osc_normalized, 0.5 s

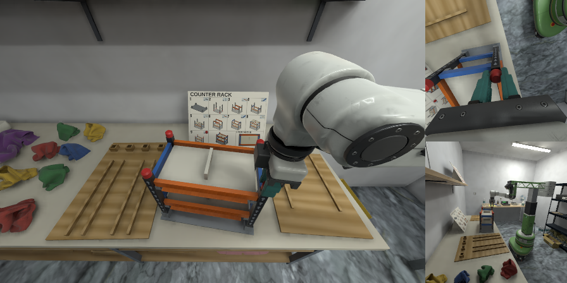R 700 70 290, 0 0 -100, -99 15 0, 23. Base. Head 0 43. Camera 525 195 590, 73 0 -68, 0 -100 0

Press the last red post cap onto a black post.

[0.003, 0.001, -0.096, 0.000, 0.000, 0.000, 1.00, 0.000, 0.000, 0.000, 0.000, 0.000]
